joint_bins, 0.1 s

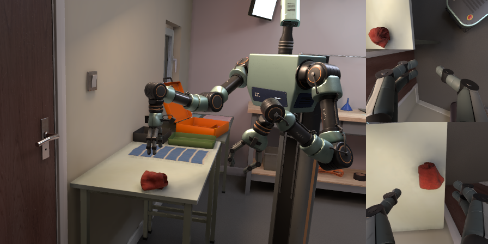R joints 55 -16 51 -6 -107 -38, 641 -76 168, -3 6 -100, 65 76 3, 106, tips 0 -62 145, 12 61 146, -12 61 147. L joints 6 26 125 47 -106 -21, 447 233 166, 24 -33 -91, -65 65 -40, 36, tips 0 27 145, 12 -26 146, -12 -26 147. Torso joints 727. Base. Camera 1188 1140 538, -47 -86 -19, -88 47 5

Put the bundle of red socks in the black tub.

128 128 128 128 128 128 215 128 128 128 128 128 128 128 128 128 128 127 128 128 128 128 74 128 128 128 128 128 128 128 128 128 121 128 128 128
